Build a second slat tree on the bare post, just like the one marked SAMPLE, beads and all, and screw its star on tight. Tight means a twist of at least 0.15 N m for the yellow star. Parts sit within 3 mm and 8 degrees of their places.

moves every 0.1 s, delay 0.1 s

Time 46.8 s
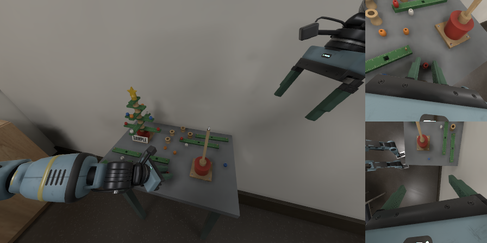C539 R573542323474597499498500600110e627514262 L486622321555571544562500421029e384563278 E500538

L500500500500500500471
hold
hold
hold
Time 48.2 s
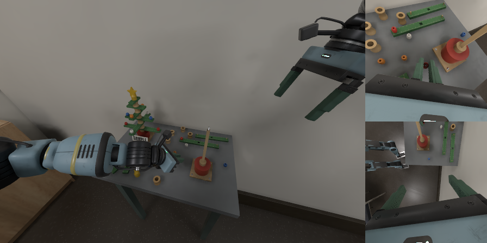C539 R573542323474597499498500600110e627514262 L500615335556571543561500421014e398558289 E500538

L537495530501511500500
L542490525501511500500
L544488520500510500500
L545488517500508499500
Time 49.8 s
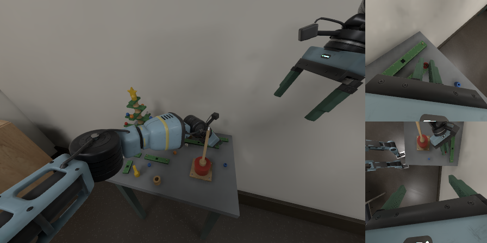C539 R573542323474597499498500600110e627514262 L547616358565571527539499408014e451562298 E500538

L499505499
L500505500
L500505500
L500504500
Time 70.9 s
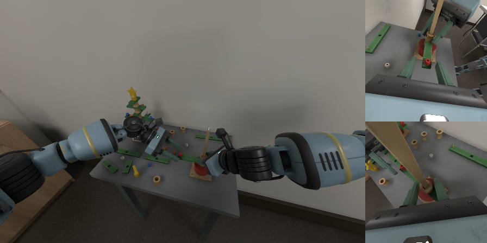C539 R520605327457571556579499562038e616542283 L498606331584550479476500403050e399571286 E500538

L501501500
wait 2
L499500500
L498500499500500500469
L498500499
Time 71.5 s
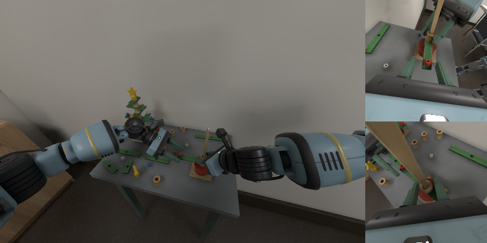C539 R520605327457571556579499562038e616542283 L499606331584550480477500403050e400571286 E500538

hold
hold
hold
hold
L500500500500500500496
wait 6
L500500500500500500511
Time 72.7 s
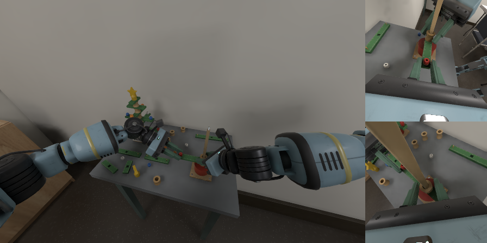C539 R520605327457571556579499562038e616542283 L498606331584550480477500403023e399571286 E500538

hold
hold
hold
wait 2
R504490494 L492492500
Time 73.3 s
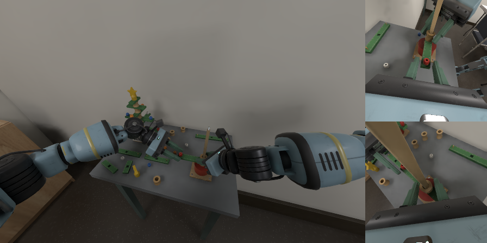C539 R520605327457571556579499562038e616542283 L498606331584550480477500403034e399571286 E500538

R509479488 L484484498
R513468483499499499500 L484479488
R515461480498498499497e518470478 L487478478e476486489
R516456481498497499500e517466475 L490481477e478486489
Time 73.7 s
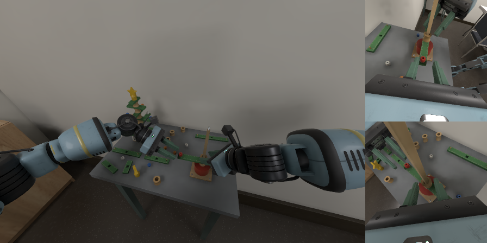C539 R524594321457572555578499563038e623534276 L493599327584550480477500403034e391567283 E500538

R514454485498497498500e515469474 L493485480
R508456493498498498500e507473481 L497492488
R501461501497498498500
R491467513497497498500
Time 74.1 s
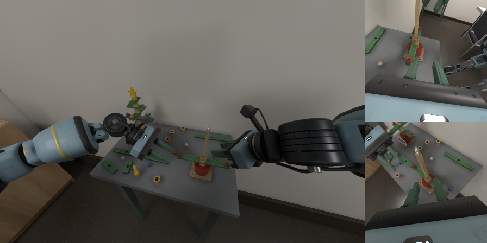C538 R529577316457574552576499565035e627524268 L490594320584550480477500403034e386564280 E500538

R482474523498497498497
R473482530498497498500
R468487534497496497500e462485528
R467489537497496497500e461488527
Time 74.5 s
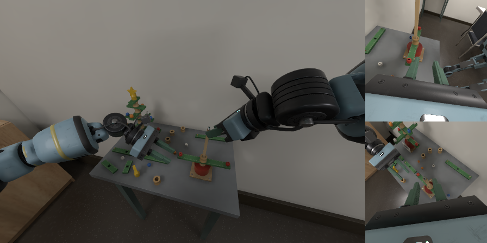C539 R521564324457577547573499569032e618516273 L490594320584550480477500403034e387564280 E500538

R470488539498496498500e461494525
R476490540498496498500
R483492539498497498497
R489502534499498498500
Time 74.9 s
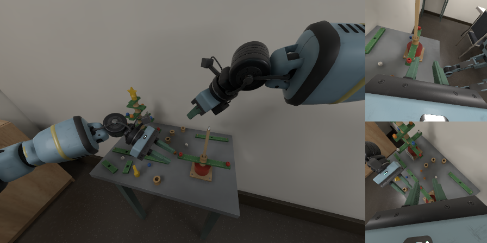C539 R508560341457581540568500573032e601513285 L490594320584550480477500403034e387564280 E500538

R493516529499498498500
R496532523499497498500
R498543518499497498500
R499550513499498498500
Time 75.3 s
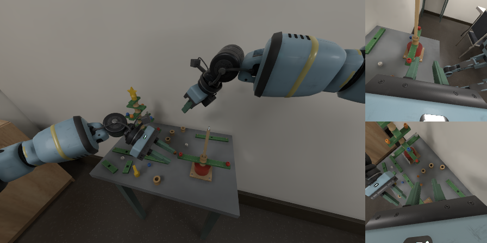C539 R504566354458584536565500576029e592520292 L490594320584550480477500403034e387564280 E500538

R499551509499498498500e492523509
R499551505499498499500e494521507
R500552503499498499500
R501551502499498499500
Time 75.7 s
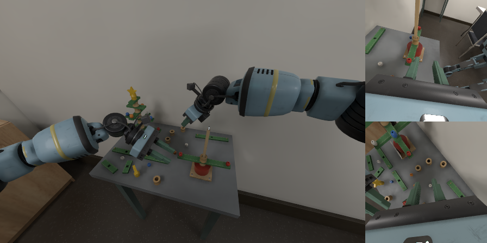C539 R503588358459585532562500579029e588530296 L490594320584550480477500403034e387564280 E500538

R500549501499499499500
R500538501500499499500
R500526500
R500513499
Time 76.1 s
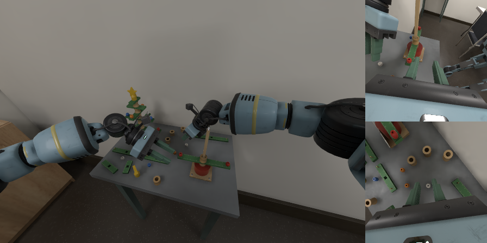C539 R503609359460587530560500580029e586542298 L490594320584550480477500403034e387564280 E500538

hold
hold
hold
R500509500
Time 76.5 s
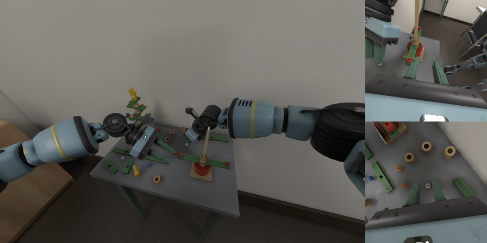C539 R503613359460586530560500580029e585543298 L490594320584550480477500403034e387564280 E500538

R500518500499500500500
R500520500
R500517500
R501513500
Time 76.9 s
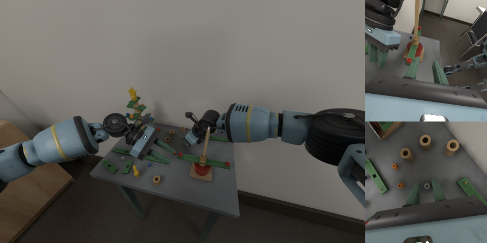C539 R503620359460587530560500580029e584547299 L490594320584550480477500403034e387564280 E500538

R500507500
R500503500
hold
hold
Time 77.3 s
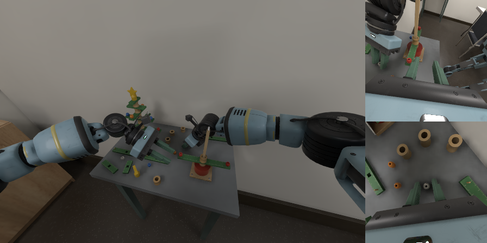C539 R504623359460587530560500580029e584549299 L490594320584550480477500403034e387564280 E500538

R500500500500500500471
hold
hold
hold
hold
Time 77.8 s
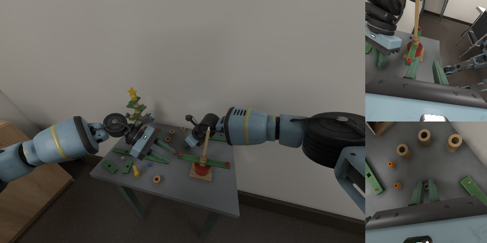C539 R504623359460587530560500580013e584549299 L490594320584550480477500403034e387564280 E500538

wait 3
R506490501500503500500e503489500
R514481503500506500500
R528481506500511499500
R540486507500516499500
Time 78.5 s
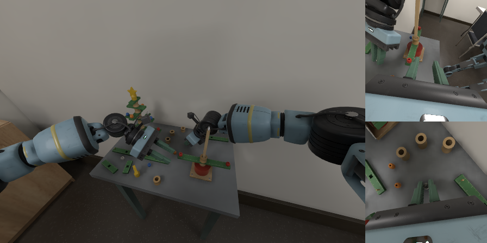C539 R507618360461587532564500577013e586545298 L490594320584550480477500403034e387564280 E500538

R545490509500518500500
R546494509500518500500
R545495509500518500500e521490490
R544494508500519500500
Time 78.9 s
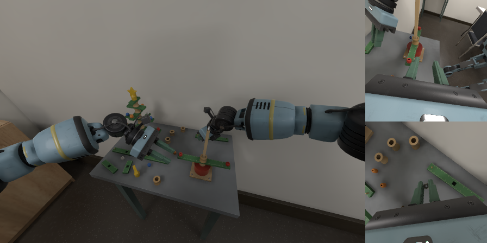C539 R525614364471587541581500558013e597540294 L490594320584550480477500403034e387564280 E500538

R544494508500519500500
R546496508500519500500
R545499508500518500500
R541502507500515500500e512499493
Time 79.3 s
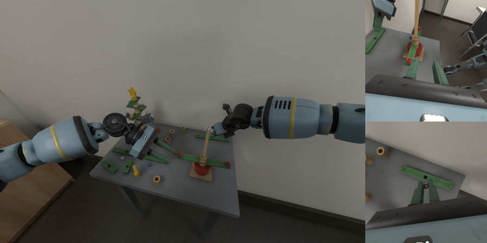C539 R546611367484587547595500532013e605537290 L490594320584550480477500403034e387564280 E500538

R530509505500511499500e506500496
R517514503500507499500
R507510502
R502505500
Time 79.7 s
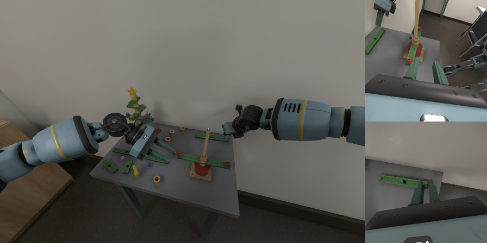C539 R559615370493587550599500514013e609539288 L490594320584550480477500403034e387564280 E500538

R500500500500500500500
hold
hold
R499502499
R499504499
